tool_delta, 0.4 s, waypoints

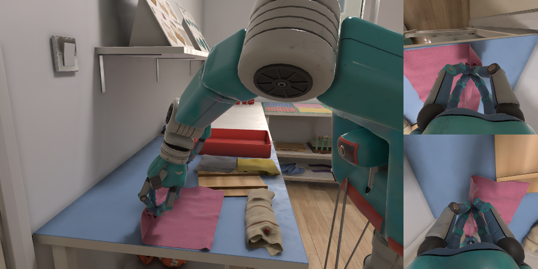R -44 258 757, -34 94 5, 53 23 -82, 0, tips 0 -4 123, 8 0 126, 0 8 127, -6 0 125. L -100 305 552, -33 94 5, -78 -24 -57, 3, tips 0 7 119, 8 0 120, 0 -9 120, -8 0 120. Base. Camera 371, 0 24 97, 100 0 0

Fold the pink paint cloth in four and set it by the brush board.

R517517505498502500500t500524483i463500468m500461469r534500470 L509491503500500500497t500488492i477500484m500524483r522500484 B500500500
